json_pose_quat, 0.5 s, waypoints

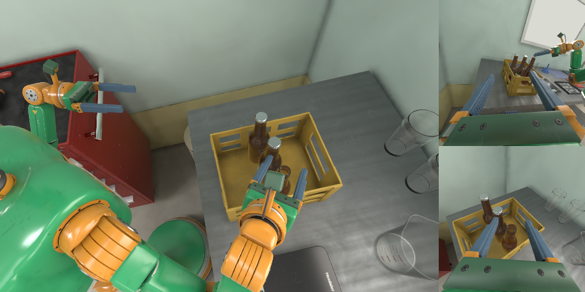R 359 -343 1162, 84 10 -53, 12 -99 0, 60. L 322 84 1160, 47 -88 -7, -82 -47 33, 80. Camera 164 -367 1623, 32 32 -89, 55 -83 -10
{"right": {"position": [0.359, -0.343, 1.162], "rotation": [0.031, -0.873, -0.053, -0.484], "gripper": 0.060}, "left": {"position": [0.322, 0.084, 1.160], "rotation": [0.443, 0.683, -0.263, 0.518], "gripper": 0.080}}

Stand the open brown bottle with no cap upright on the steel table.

{"right": {"position": [0.381, -0.342, 1.087], "rotation": [0.030, -0.873, -0.049, -0.485]}}
